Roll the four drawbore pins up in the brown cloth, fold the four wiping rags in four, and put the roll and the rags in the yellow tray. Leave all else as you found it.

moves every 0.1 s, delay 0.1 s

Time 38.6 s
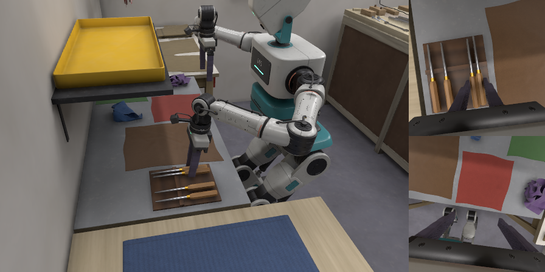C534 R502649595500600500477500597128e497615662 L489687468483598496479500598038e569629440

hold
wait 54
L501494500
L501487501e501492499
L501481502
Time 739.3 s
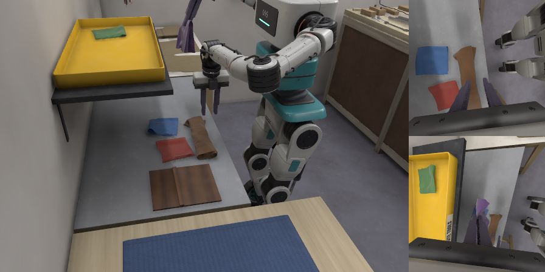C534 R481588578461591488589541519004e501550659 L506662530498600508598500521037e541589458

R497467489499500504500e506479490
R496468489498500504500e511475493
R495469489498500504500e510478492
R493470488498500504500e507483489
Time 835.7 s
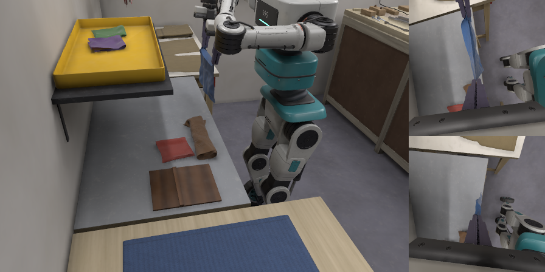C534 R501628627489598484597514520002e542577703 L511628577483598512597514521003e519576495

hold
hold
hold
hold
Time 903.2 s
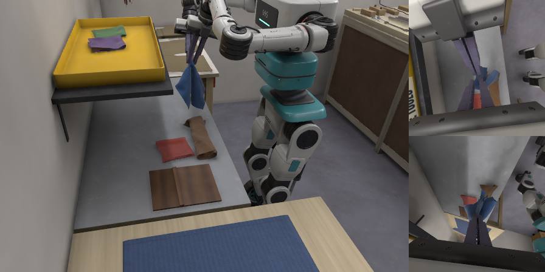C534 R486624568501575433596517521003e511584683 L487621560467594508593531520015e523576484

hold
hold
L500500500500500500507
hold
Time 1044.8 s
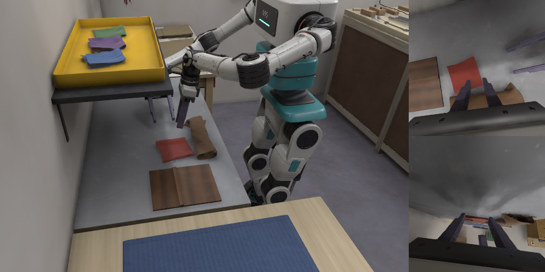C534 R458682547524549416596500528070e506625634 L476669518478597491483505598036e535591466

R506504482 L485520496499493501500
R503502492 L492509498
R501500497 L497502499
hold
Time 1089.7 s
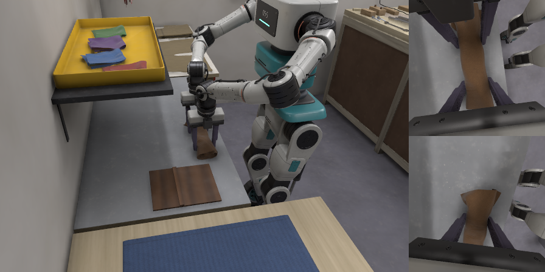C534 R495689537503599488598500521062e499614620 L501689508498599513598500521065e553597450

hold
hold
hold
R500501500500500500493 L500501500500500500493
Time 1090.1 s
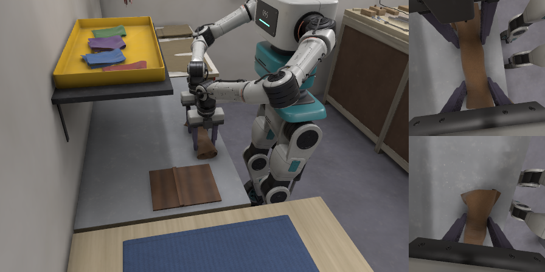C534 R495689537503599488598500521060e499614620 L501689508497599512598500521060e553597450

hold
R500501500500500500496 L500501501500500499495
hold
hold
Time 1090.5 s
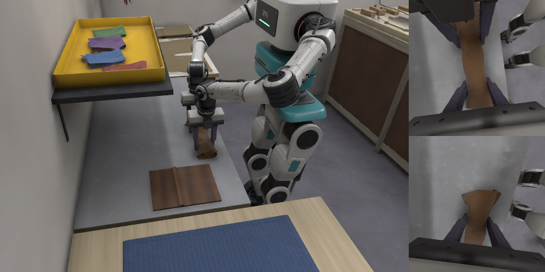C534 R495689537503599488598500521055e499614620 L501689508497599512598500521054e553597450

R500501500500500500504 L500501500500500500504
hold
R501501500500500500504 L501501501500500500504
hold
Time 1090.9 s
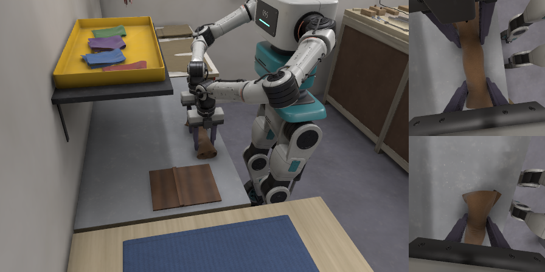C534 R495689537503599488598500521052e499614620 L501689508497599512598500521052e553597450

R501501500500500500504 L501501501501500500493
hold
R500501500500500499504 L500501500500500500493
hold
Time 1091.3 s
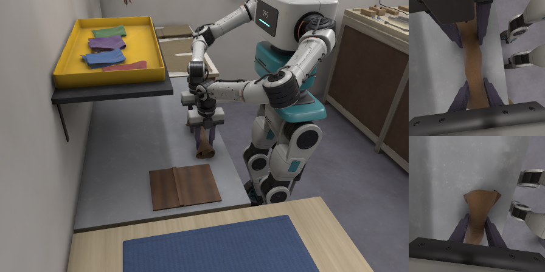C534 R495689537502599488598500521043e499614620 L501689508497599512598500522040e553597450

R500501500500501500504 L500501500500500500493
hold
R500501500500500500504 L500501500500500500493
hold
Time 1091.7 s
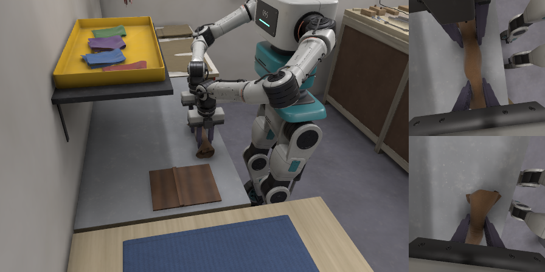C534 R495689537503599488598500521037e499614620 L502689508497599512598500522029e553597450

R500501500500500500504
hold
R500501500500501499504 L499501500500500500493
L499501500500500500504
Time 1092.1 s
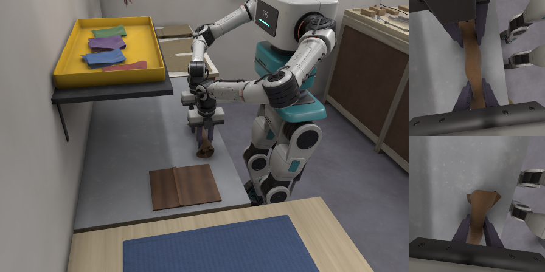C534 R495689537502599488598500522035e499614620 L502689508497599512598500522027e553597450

hold
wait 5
R500500500 L500500500
R500499500 L500498500
R499496500 L499495500
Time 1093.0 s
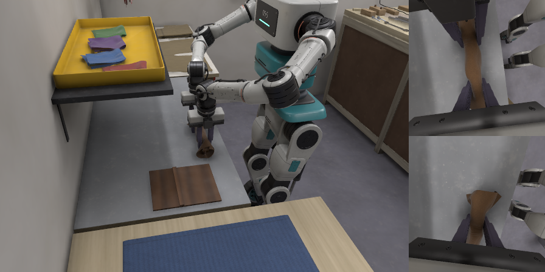C534 R495689537503599488598500521034e499614620 L502689508497599512598500522027e553597450

R499493500 L499493500
R500491500 L500491500
R500489500 L500489500e500492498
R499487500 L500488500e500491498
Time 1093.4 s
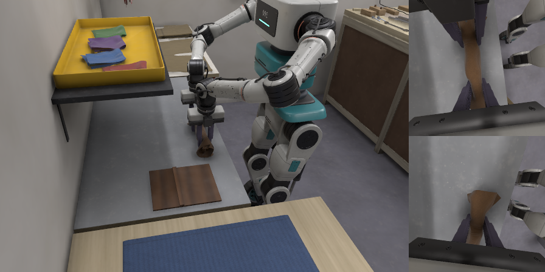C534 R495687538503599488598500521034e499613620 L502687508498599512598500522027e553596449

R499487500500500501504 L500487500
R500486500 L500486501500500501500
R500484501 L499484501
R500481502500500501500 L499482502500500501500
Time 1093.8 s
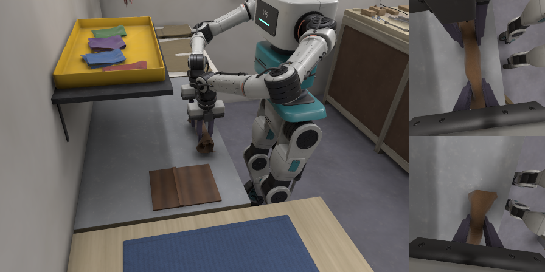C534 R495681538502599488598501521034e497610621 L501681508497599512598501522027e554592449

R500480503500500501504 L499480503500500501500
R500479503500500501500 L499478503499500501500
R500478503 L500478503500500501500
R500482502 L500482503500500501500
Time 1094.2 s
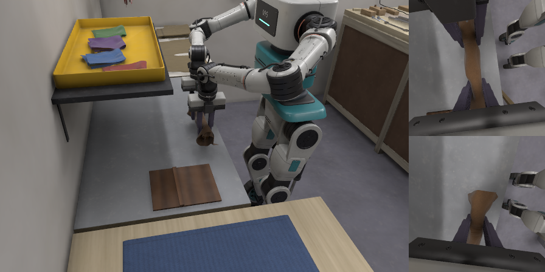C534 R495673539500599488598503522032e496607622 L501673509495599512598502521027e554589448

R500487502500500500500 L500488502500500501500
R500493501 L499493501
hold
hold
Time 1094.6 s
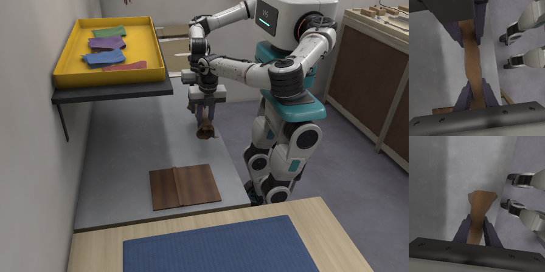C534 R495667540500599487598503521032e495604623 L501667510494599512598503521027e554587447

hold
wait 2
R500493502500500501500 L500493502500500501500
R499485504 L500485504500500502500
R499478506499500502500 L499478506499499502500
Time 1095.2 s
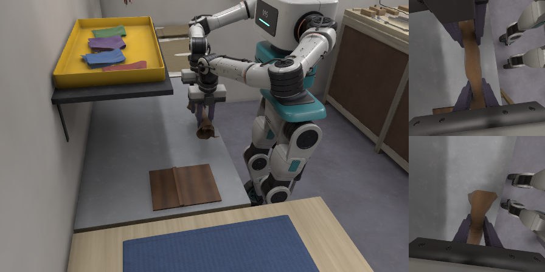C534 R495666540499599487598504522032e494604623 L501666511494599512598503521027e554587447

R499474508500501502500 L498474508499499502500e496487501
R498472509500501502500e496490506 L497471509499500503500e497485503
R498471508500500502500 L498471508500500503500e496485502
R498472508500500502500 L498472509500500503500e496487502
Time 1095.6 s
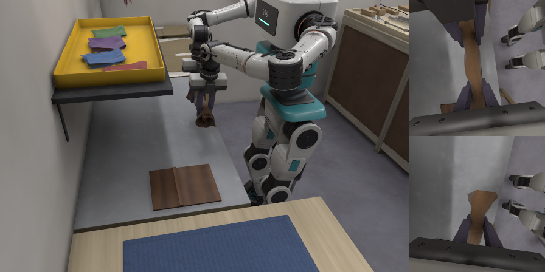C534 R494657542496599487598507521032e493599626 L500657513491599511597507521028e553582447

R498471508500500502500 L498471509
R498471508499500503500 L498471509499500502500
R498472509499500503500 L497472509499500503500
R497472508500500502500 L497472508500500503500
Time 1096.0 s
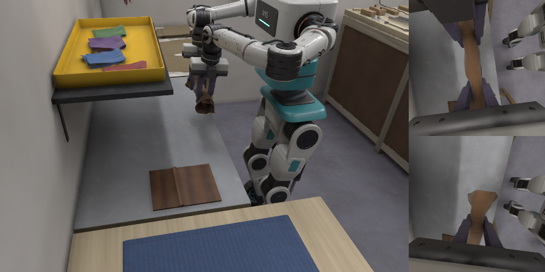C534 R493643547492599485597511521032e491593629 L499643517487599510597511521028e551576449

R498471508500500502500 L497472508500500503500
R497471508500500503500e497475509 L497472509500500503500
R497472509500500503504e498473508 L497471509499500503500
R497472509500500502500e499478507 L497471509499500503500
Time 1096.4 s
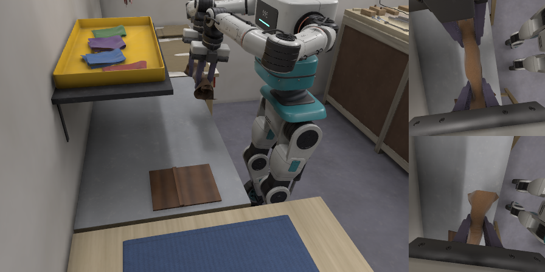C534 R492630550487598485596516521032e490585632 L498630521482598509597516521028e549571451

R497471509499501502500e500476509 L496472509500499503500e496493504
R496471508499500502500e501472510 L496472509500500503500e495486508
R496471508500500503500e502475508 L495470508499500503500e495480508
R496472509500500503500e503478508 L496471509e494482509
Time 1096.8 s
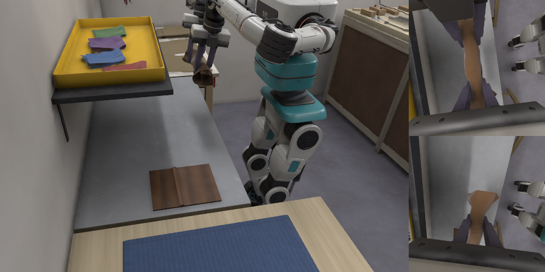C534 R490619554484597484596519521032e490574636 L497620524478597509596519521028e546565454

R496473508499500502500e504474510 L496473509500500503500e496485509
R495472508499500502500e505476509 L495472508500500503500
R495471508500500503500e504482506 L495471508499500503500
R494471508500501503500e505481506 L494472508499500503500
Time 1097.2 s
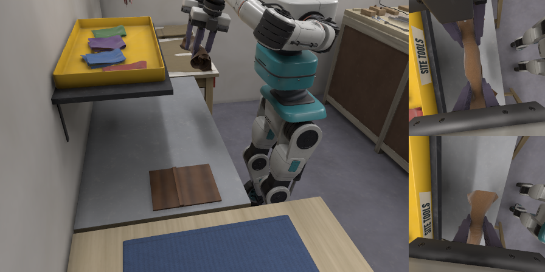C534 R488605558480596483595524521032e492564640 L495605528474596507595524521028e544557458

R493471507499500503500e508475509 L492472508499500504500
R490471507499500503500e508477509 L490471507500500504500
R488470507499500503500 L488470507500500504500
R486472506500500503500 L486472506499500503500
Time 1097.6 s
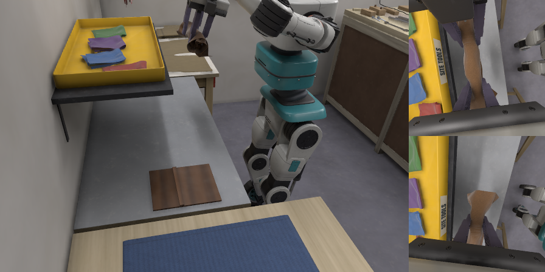C534 R485594561476595482594528521032e495554643 L492594531470595506594528520028e542551462

R485474505500500504500e509481505 L484474505499500504500
R484478502499500504500e509481504 L483477502499499504500
R483480500 L482480501500499503500
R479483499500500502500 L478483499500500503500
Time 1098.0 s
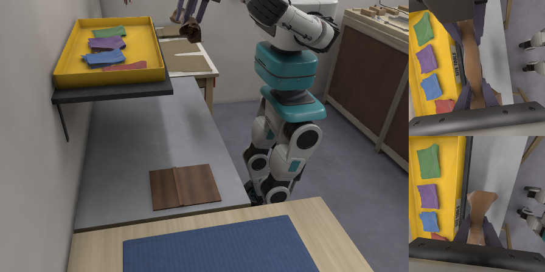C534 R478582563470594481592533520032e498547645 L485581534465594505592533520028e540545468

R475485497500500502500 L474485497500500503500
R472488496 L472487496
R470489495499500502500 L470489495500500502500
R470493494 L470493495
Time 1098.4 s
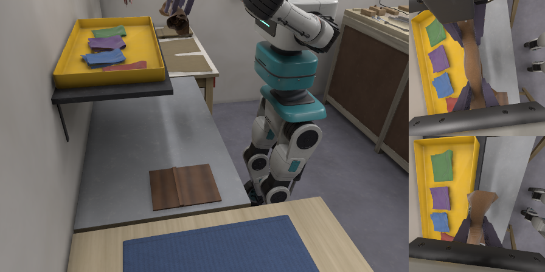C534 R467575562469593481592535520032e498545642 L474575533463593505592535520028e538544473

R470497494 L470497494500499502500
R470500494500500501500 L470499494e494499512
R471501493 L470501494500500502500e493499513
R471502494 L471501494e492501513
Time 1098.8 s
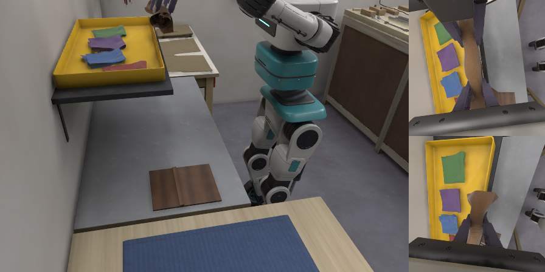C534 R454573559468593480591536520032e497545636 L461573530462593505591536520028e534544479

R472503494 L472503494
R474506494500500500500 L474506494500499500500
R476509495500501499500 L476509495500499499500
R478514495501501498500 L478514496500500499500
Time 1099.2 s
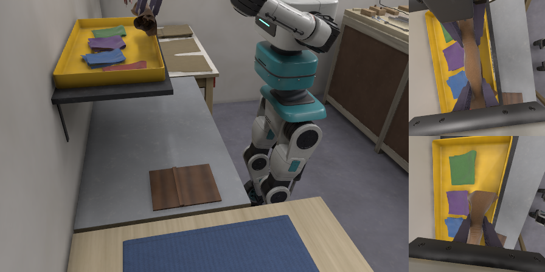C534 R443575557468593480591536520032e496546629 L450575528462592505591537520028e530545486

R481519496501500498500 L480519496500500498500
R486518496500500498500 L485518497
R491513498 L490512499500500499500
R497506499 L496506500
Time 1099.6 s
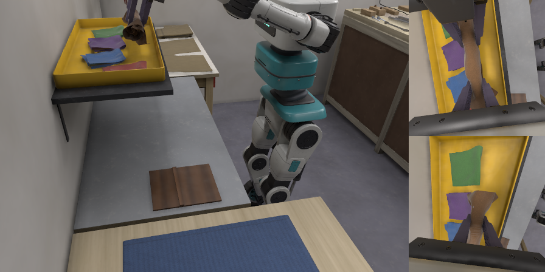C534 R433583555471594481592532520032e496550622 L440583526466594505592533520028e526549493

hold
hold
hold
R500499500
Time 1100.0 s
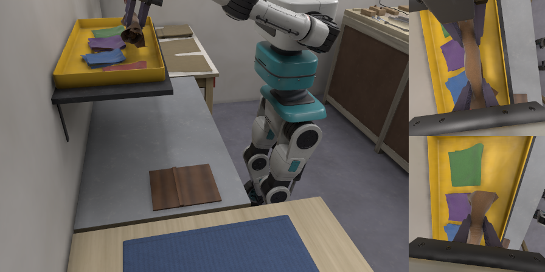C534 R432584555471594481592533520032e495551621 L439584525466594505592532520027e525550494

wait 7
L500499500
hold
hold
hold
hold
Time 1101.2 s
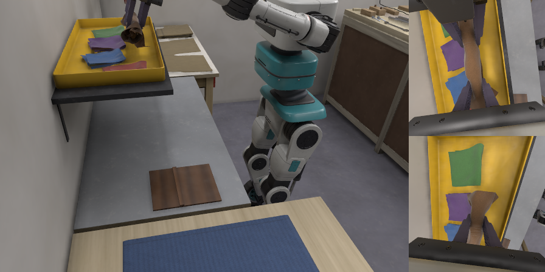C534 R432584555471594481592532520032e495550621 L439584525466594505592532520027e525549494

hold
R499502500 L499502500
R498506499501500499500 L497506500
R496510499 L496510499501499500500
R496511498500500499500 L495511499501500499500
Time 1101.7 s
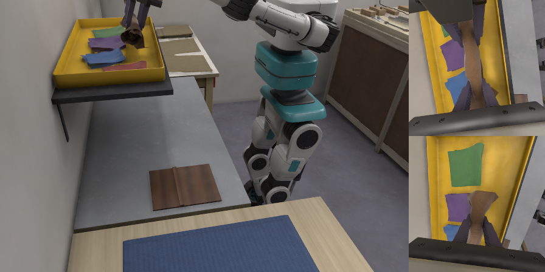C534 R431586555472594482593531520032e495551620 L438586525466594505592532520027e525550494

R497511499500500499500 L496510500
R499510500500500499500 L498510501500500499500
R500509500500500499500 L500509500
R501509500500500498500 L501509500501499499500
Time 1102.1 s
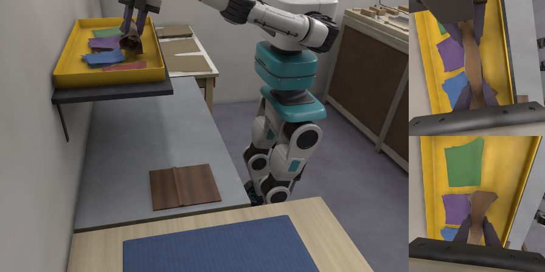C534 R430591554473595482593530520032e494553620 L437591525468595505593530520027e524553495

R502509500501500497500 L501509500501499498500
R502508500501500497500 L501508500501500497500
R503507500501500497500 L502506501501500497500
R504506501500500497500 L504505502501500497500
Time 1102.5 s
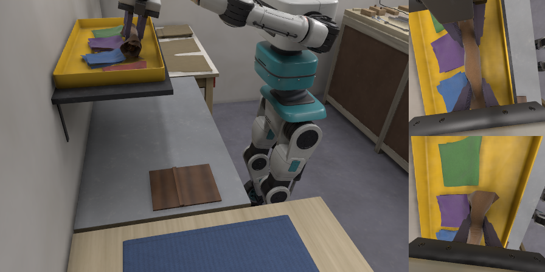C534 R430595554476596483594527520032e494555619 L437595525471595506594527520027e523555495

R505505501500500497500 L505505502501500497500
R506504501501500496500 L505505501501500497500
R506504501501500496500 L505504501501500497500
R505503500501500497500 L505503501501499497500
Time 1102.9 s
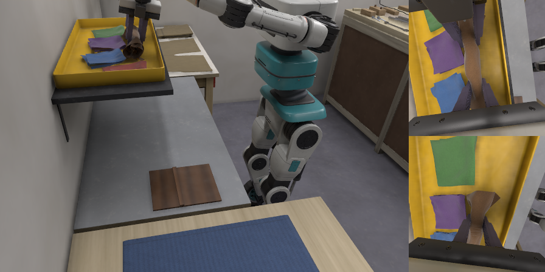C534 R432597555481597483595522521032e494556618 L439597526476597508595523520027e522556496

R505503501501500497500 L504502502500499497500
R505502501501500497500 L505502502500500497500
R506502501500500497500 L505502501501500497500
R506502501500500497500 L505502501501500497500
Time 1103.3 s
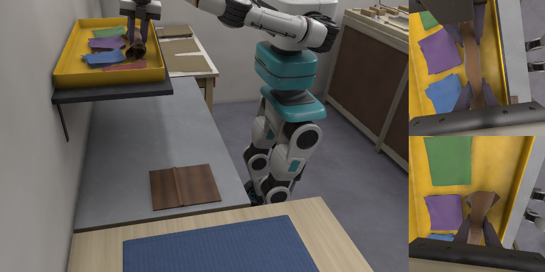C534 R435599555486598485596517521032e494557616 L441599526481598508596517521027e522556498

R504501501500500497500 L504501501
R503500500 L502500501500499499500
R502500500501500499500
hold
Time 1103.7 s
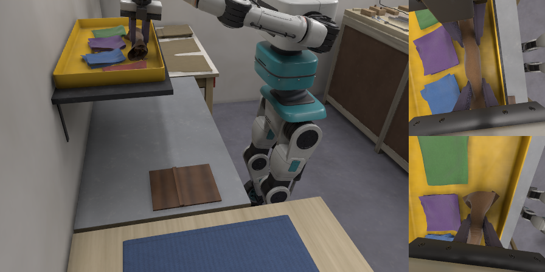C534 R436599555489598485597514521032e494557616 L443599526484598509597514521027e522556498

hold
R500501499500500500510 L500500500501500500510
R500501499500500499504 L500501500501500499505
hold
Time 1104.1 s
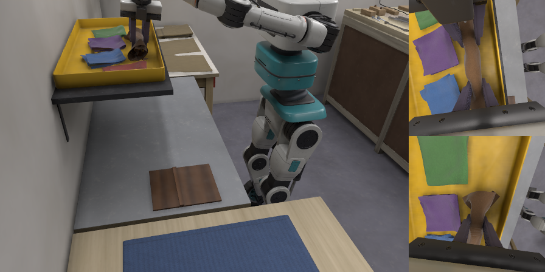C534 R436600555490598486597513521032e494557615 L443600526484598510597513521027e522557499

hold
R500500501
R500500501500500500497
hold
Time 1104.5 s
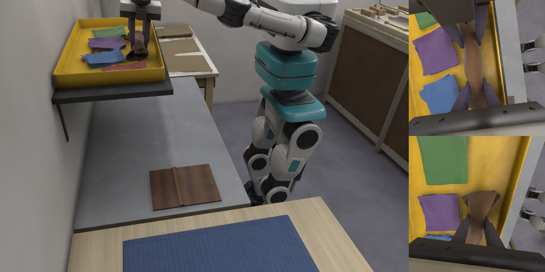C534 R436600555490598486597513521037e494557614 L443600526485598510597513521032e521557500

hold
hold
hold
hold
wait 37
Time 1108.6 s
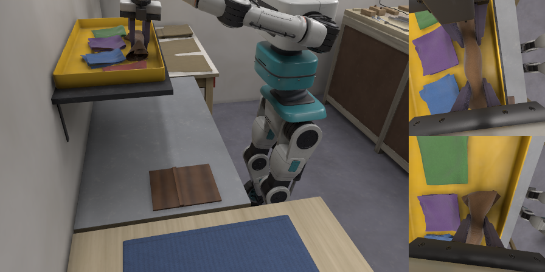C534 R436600555490598485597513521035e494557614 L443600526485598510597513521032e521557500

hold
hold
hold
R500500500500500500504 L500500500500500500504
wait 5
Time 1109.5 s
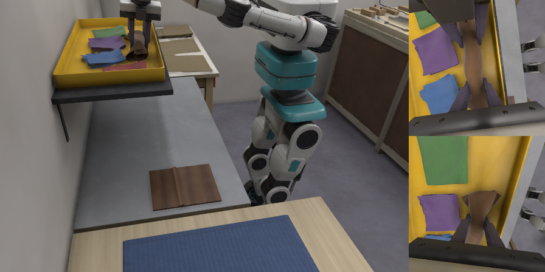C534 R436600555490598485597513521039e494557615 L443600526485598510597513521036e521557500

hold
hold
hold
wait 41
R500500500500500500503 L499500500500500500504
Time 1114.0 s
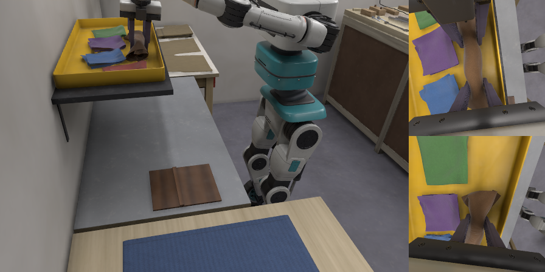C534 R436600555490598485597513521039e494557614 L443600526485598510597513521036e521557500

hold
R499500500500500500507 L500499500500500500508
hold
hold
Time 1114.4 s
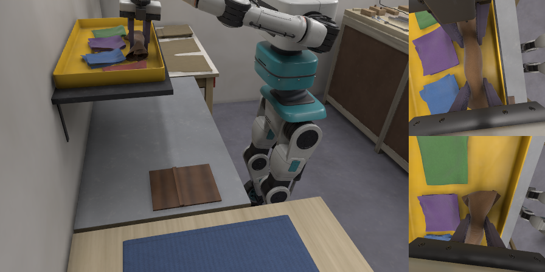C534 R436600555491598485597512521039e494557614 L442600526485598510597513521044e521556500

hold
hold
hold
hold
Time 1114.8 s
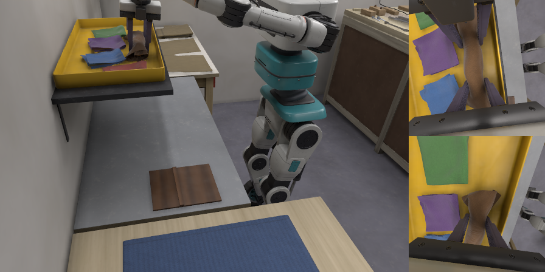C534 R436600555490598486597513521046e494557614 L442599526485598510597513521045e521556500

hold
hold
hold
hold
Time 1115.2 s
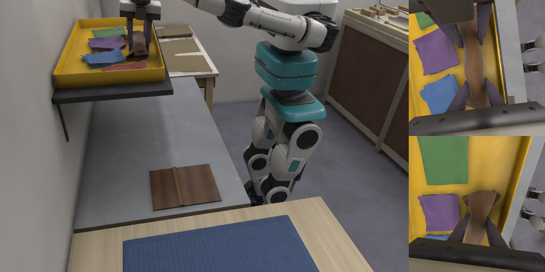C534 R436600555490598485597513521046e494557614 L442599526485598510597513521045e521556500

hold
hold
hold
hold
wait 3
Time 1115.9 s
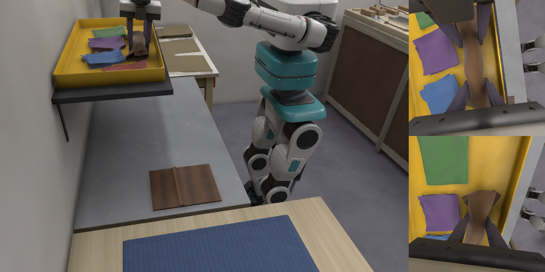C534 R436600555490598485597513521046e494557614 L442600526485598510597513521045e521556500

hold
hold
hold
hold
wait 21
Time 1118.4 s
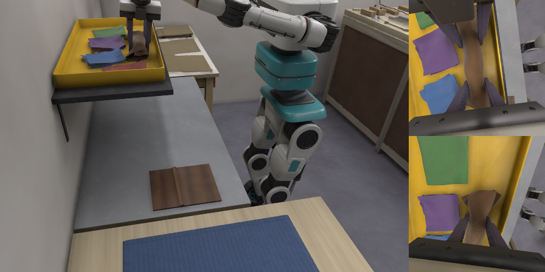C534 R436600555490598485597513521046e494557614 L442600526485598510597513521045e521556500

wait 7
R500500500500500500504 L500500500500500500504
hold
R500499500 L499500500
hold
R500500500500500500508 L500500500500500500505
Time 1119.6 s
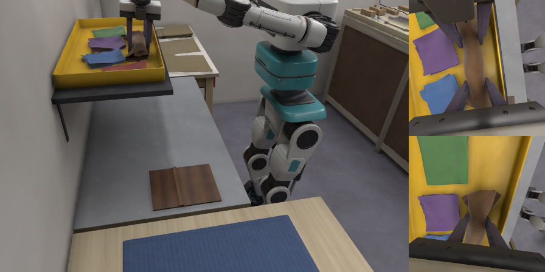C534 R436600555490598486597512521046e494557614 L442600526485598510597513521049e521556500

R499500500 L500499500
R499500500500500500504 L500499500500500500504
L499499500
R500499500500500500504 L499500500500500500504
